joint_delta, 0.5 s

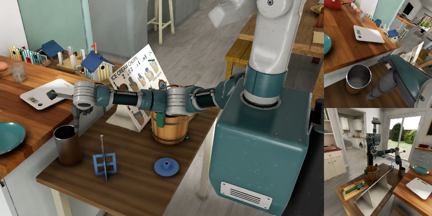R joints 53 22 -48 78 9 -94 90, 693 -165 183, 20 6 -98, 57 -82 6, 96, tips 15 -12 123, 24 105 124, 6 106 125, -10 40 66, -21 39 60. Torso joints 761. Base. Camera 19 568 890, 33 -75 -56, -91 -41 2

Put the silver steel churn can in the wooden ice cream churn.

R562371507303427423634500t500500500i500500500m499500500r500500500l500500501 B500500500
